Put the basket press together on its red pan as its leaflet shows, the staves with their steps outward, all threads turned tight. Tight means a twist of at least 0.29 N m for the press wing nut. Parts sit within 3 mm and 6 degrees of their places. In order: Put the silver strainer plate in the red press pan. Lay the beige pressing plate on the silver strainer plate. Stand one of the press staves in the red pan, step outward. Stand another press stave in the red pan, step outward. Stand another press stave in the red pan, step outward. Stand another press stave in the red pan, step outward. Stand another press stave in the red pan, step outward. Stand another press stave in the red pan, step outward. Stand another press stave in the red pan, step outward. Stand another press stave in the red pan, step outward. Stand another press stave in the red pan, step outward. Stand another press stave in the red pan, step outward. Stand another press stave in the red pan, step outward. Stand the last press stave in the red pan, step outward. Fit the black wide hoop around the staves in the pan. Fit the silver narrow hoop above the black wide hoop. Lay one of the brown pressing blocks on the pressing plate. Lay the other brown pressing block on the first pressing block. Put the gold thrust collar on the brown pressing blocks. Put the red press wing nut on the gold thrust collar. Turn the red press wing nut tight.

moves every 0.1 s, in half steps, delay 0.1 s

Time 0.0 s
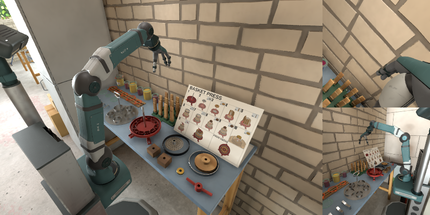C533 R492581481499600501561500579096t515488623i521606624m504606625e427560390

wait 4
Re497490497
hold
Re496482494
R500502500e496482494
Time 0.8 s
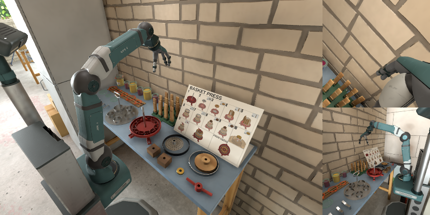C533 R492581481499600501561500579096t515488623i521606624m504606625e427558389

Re496478494
R500502500e496480494
Re496476494
Re496474494
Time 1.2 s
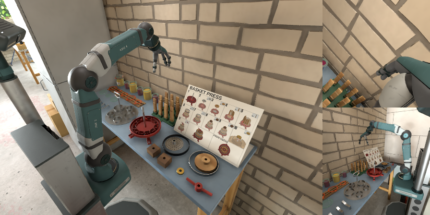C533 R492581481499600500561500579096t515488623i521606624m504606625e426553388

Re494472493
Re494470493
Re496466494
Re496466494
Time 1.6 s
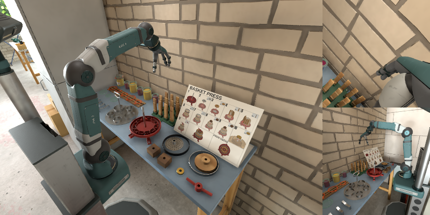C533 R492581481499600501561500579096t515488623i521606624m504606625e425547387

Re496464494
Re496462494
Re495460496
Re497458497
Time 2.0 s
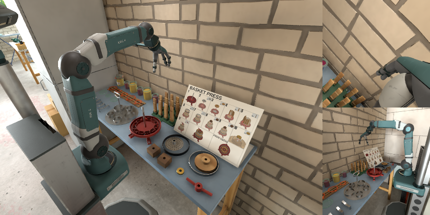C533 R492581481499600501561500579096t515488623i521606624m504606625e424540386

Re497456497
Re499456497
Re498456499
Re500456500
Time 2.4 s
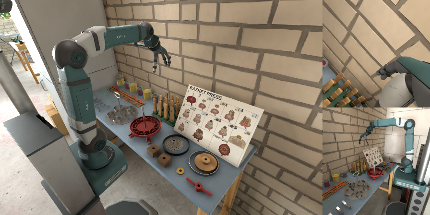C533 R492581481499600501561500579096t515488623i521606624m504606625e424531385

Re500456500
Re502456501
Re501456503
Re503456503
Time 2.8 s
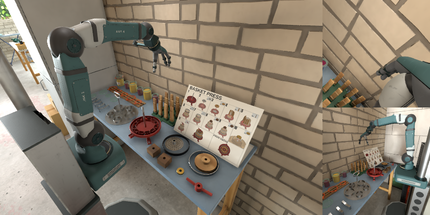C533 R492581481499600500561500579096t515488623i521606624m504606625e424521386

Re503456503
Re505456504
Re504456506
Re506456507
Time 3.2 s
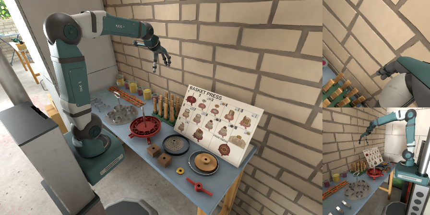C533 R492581481499600500561500579096t515488623i521606624m504606625e425512387

Re506456507
Re507456510
Re507458510
Re507458510
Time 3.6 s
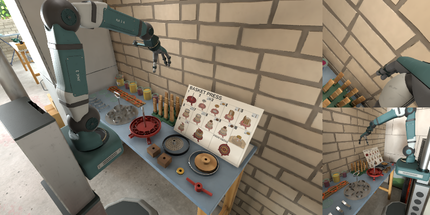C533 R492581481499600500561500579096t515488623i521606624m504606625e426503388

Re508458510
Re509458513
Re509458513
Re511458514
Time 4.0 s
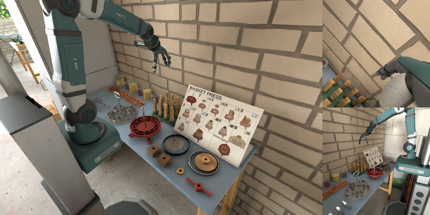C533 R492581481499600500561500579096t515488623i521606624m504606625e428495391

Re510458516
Re512460517
Re512460517
Re514460517
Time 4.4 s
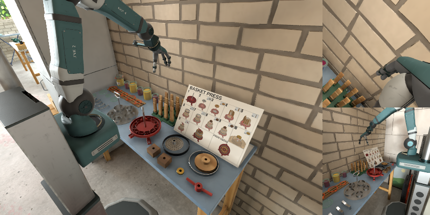C533 R492581481499600500561500579096t515488623i521606624m504606625e431487394

Re514460517
Re513462519
Re515464520
Re515464520
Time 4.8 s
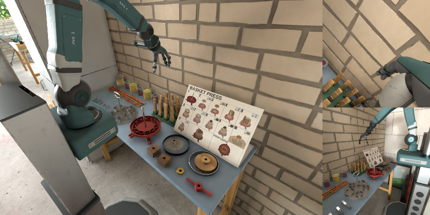C533 R492581481499600500561500579096t515488623i521606624m504606625e434479398

Re514468517
Re512472517
Re511476514
Re509478513
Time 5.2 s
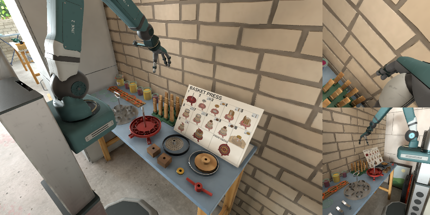C533 R492581481499600500561500579096t515488623i521606624m504606625e436473402

Re509480513
Re508482510
Re508484510
Re507486510
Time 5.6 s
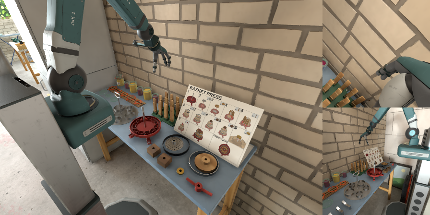C533 R492581481499600500561500579096t515488623i521606624m504606625e438469404

R500498500e506488507
Re504490506
hold
Re505492504
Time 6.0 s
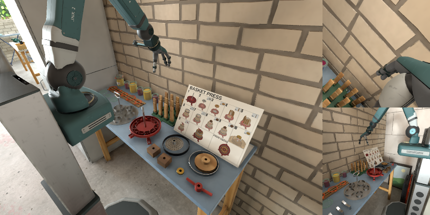C533 R492581481499600501561500579096t515488623i521606624m504606625e439467406

hold
hold
hold
hold
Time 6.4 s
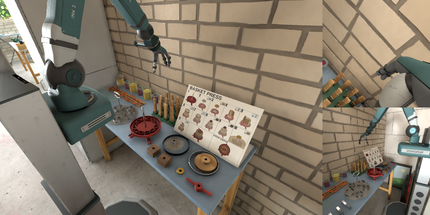C533 R492581481499600501561500579096t515488623i521606624m504606625e440466406

hold
R500492500e500492500
R500478500e500478500
R501464498e500464500
R501452498e499456497
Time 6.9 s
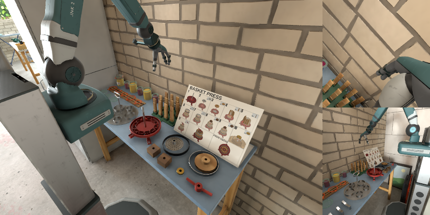C533 R492577481499600501561500579096t515488623i521606624m504606625e440462406

R500446500e496452494
R500446500e495454496
R500452500e499456497
R500458500e500458500
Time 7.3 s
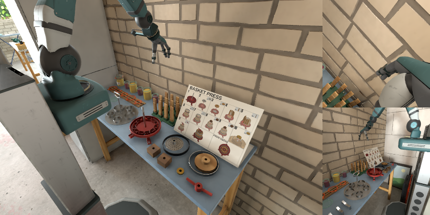C533 R492566481499600501561500579096t515488623i521606624m504606625e439453405

R500460500e502458501
R500458500e502458501
R500458500e502456501
R500458500e500456500
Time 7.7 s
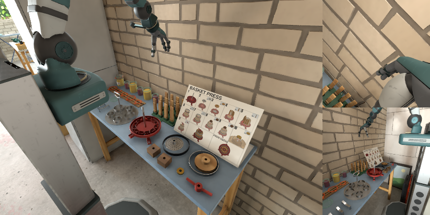C533 R492558481499600501561500579096t515488623i521606624m504606625e439444405

R500460500e502458501
R500466500e504460506
R500482500e506474507
hold
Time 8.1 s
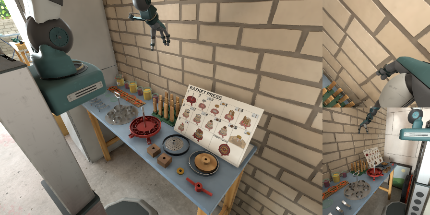C533 R492551481499600501561500579096t515488623i521606624m504606625e440436406

hold
hold
hold
hold
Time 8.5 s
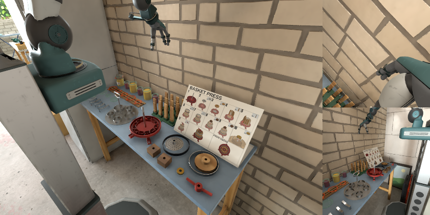C533 R492551481499600501561500579096t515488623i521606624m504606625e440437406

Rm500497500
Ri498500500m500480498
Ri496500500m500453483
Ri495500500m502445459
Rm502462455
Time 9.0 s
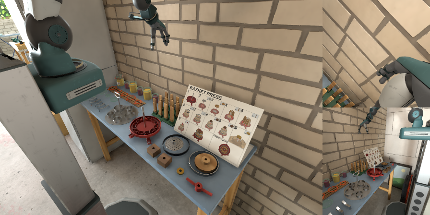C533 R492551481499600501561500579084t515488623i518605624m504569616e440437406

Ri498500500m502485468
hold
hold
R505526485504508502500t500502501i500498501m500500499
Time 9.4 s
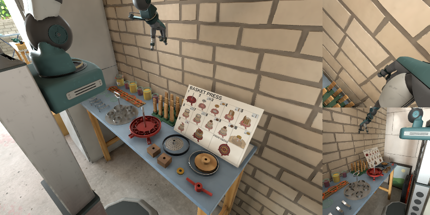C533 R492551481499600501561500579071t515488623i516605624m506543575e440437406

R509558467507516503500t500512501i500489501
R514592449510526507500i500489501
R516612439514532508500t500512501i500487500
R517624433516536509500t500507499i499487500
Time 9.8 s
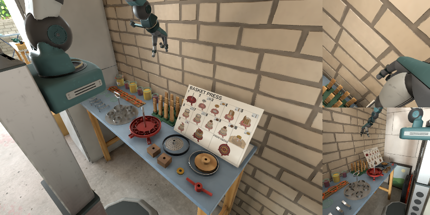C533 R493565474496600506571498570055t515499626i516594625m506543575e447441412

R517624429516536507500t500506499i500487500
R517624429516536507500t500509499i500487500
R520626428519538506500t500511500i500489500
R520626428519538506500t500511500i500495500
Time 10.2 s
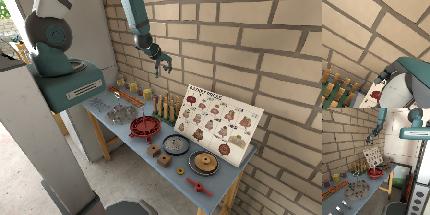C533 R496590461494598519587496549037t515509624i515578625m506543575e465457422

R517626429517538506500t500511500i500496500
R517626429517538506500t500500499i500497500
R517626429517538506500t501507499i501487498m500500498
R518624427520538505500t500501500i500498500m500500499
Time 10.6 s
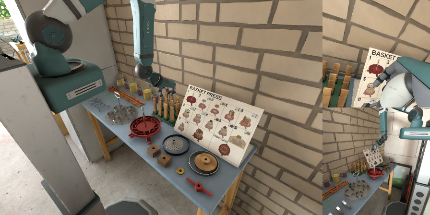C533 R499616448496594534597496524025t515517624i515572625m506543574e484485425

R516624426520540505500t501513499i501491498m500500498
R517624424520540505500t499501501i499506501m500500501
R516624426521540503500
R514622436519534502500
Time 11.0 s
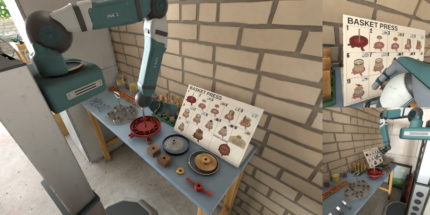C533 R502641434504588547600498496016t516524624i516568625m506543573e494516419

R510614448514528502500
R509590467508516501500
R506562483503508499500
R503532493
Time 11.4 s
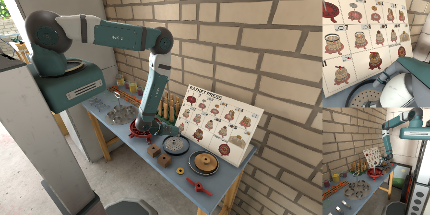C533 R504662426511584553598500479021t515522625i515572625m506543574e494537412

hold
hold
hold
R502516501
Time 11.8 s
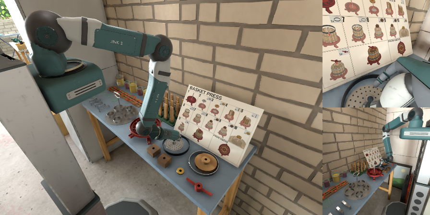C533 R504664425512584553598500479021t515522625i515572625m506543574e494538411

R504530502t500507500i500495500
R502536501
R500532500t500507500i500495500
R500520500t500506500i500494500
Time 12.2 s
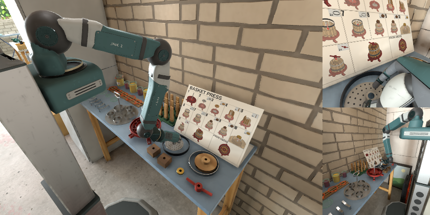C533 R505670426512584553598500479013t515527625i515568626m506543574e492544411

Rt500505500i500495500
Rt500501500i500494500
Rt500505499i500496499
Rt501512496i502489496m500500498
Rt502520493i503483494m500500497
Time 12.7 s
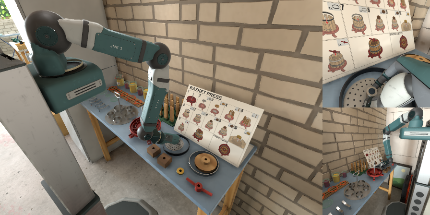C533 R505672426512584553598500479008t515530625i515563626m506543574e492545411

Rt502522492i503481493m500500497
Rm500500497
Rt502520493m500500497
Rm500500497
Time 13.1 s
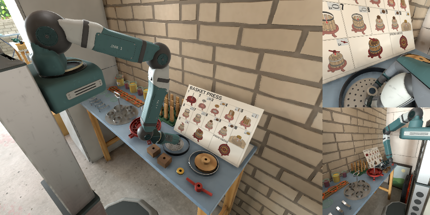C533 R505672426512584553598500479006t515532624i515563625m506544569e492545411

Rm500500497
hold
Rm500500497
R500496500
R500478500m500500497
R499454502
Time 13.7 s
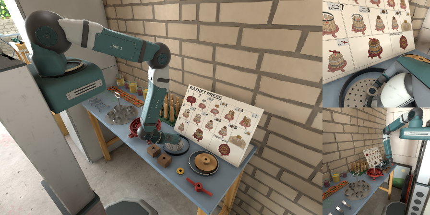C533 R505670426512584553598500479006t515532624i515563625m506544565e493543411

R491432505500498500500
R481416513500494500500m500501499
R459404528502488501500
R437400542501482503500
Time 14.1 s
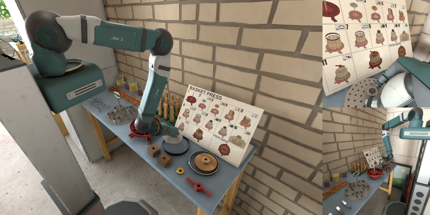C533 R501654428509584554599500483006t515532624i515563625m507545563e495529415

R428396548501478503500
R429394549502478501500
R427394550504476502500
R424398551504474502500
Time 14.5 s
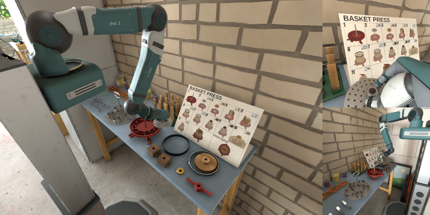C533 R486632437500584555600501498006t515532624i515563625m507545563e488510428

R420406556502470501500
R414420560500466500500
R412448559501464498500
R416476554501464498500
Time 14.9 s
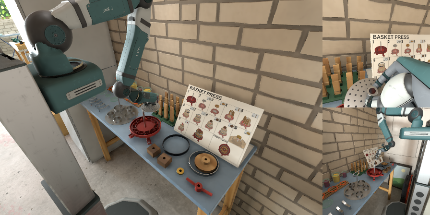C533 R470616448488584553598501520006t514532624i515563625m507545563e474495440

R443510538501476498500
R472530518500488500500
R491528505
hold
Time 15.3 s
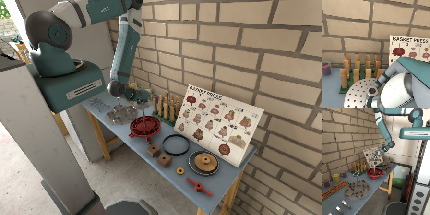C533 R462620453483584551595500531006t514532624i515563625m507545563e468499446

hold
hold
R499502502
R499506502
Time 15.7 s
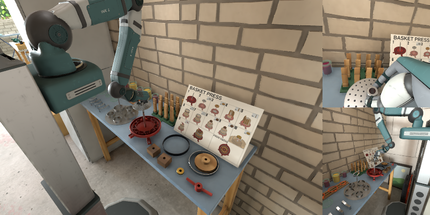C533 R462620453483584552595500531006t514532624i515563625m507545563e468499447

R499508502
R498506499
R498506499
R500508500
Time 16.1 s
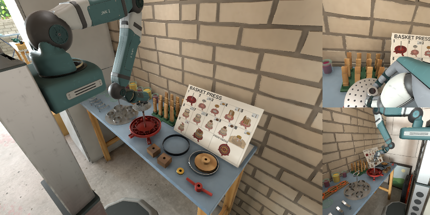C533 R461622453483584552595500532006t514532624i515563625m507545563e468501447

R500510500
R500512500
hold
Rt504519493
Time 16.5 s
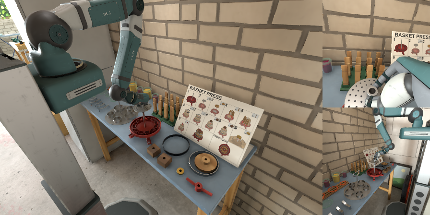C533 R462624453483584552595500532006t514533624i515563625m507545563e468504447

hold
hold
R500520500
R500540500
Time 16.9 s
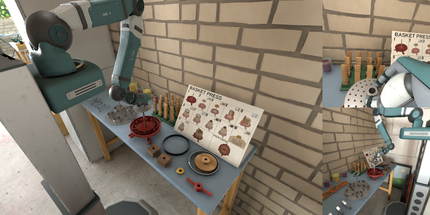C533 R462625453483584552595500532006t515533624i515563625m507545563e468505447

R500558500
R500568500
R500572500
R500572500
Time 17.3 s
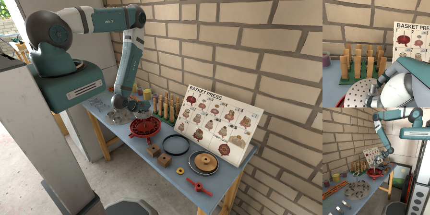C533 R462639453483584552595500531006t515533624i515563625m507545563e469518448

R500572500
R500572500
R500568500
R500562500t502514496i502485495
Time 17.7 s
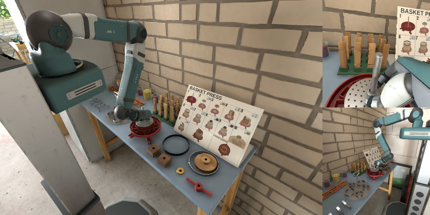C533 R462654453482584552595500532006t515533624i515563625m507545563e467532446

R500546500t501505499i501495499
R500530500t500499500i500501500
R501514498t501497500i500503500
R501504498t501495500i500504500
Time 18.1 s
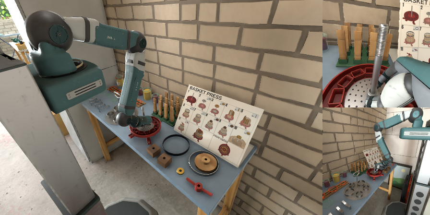C533 R462661453483584552595500532009t515531624i515566626m507545563e466539445

Rt500487500i500511500m500500502
Rt500490500i500508500m500500506
Rm500500507
Rm500500506
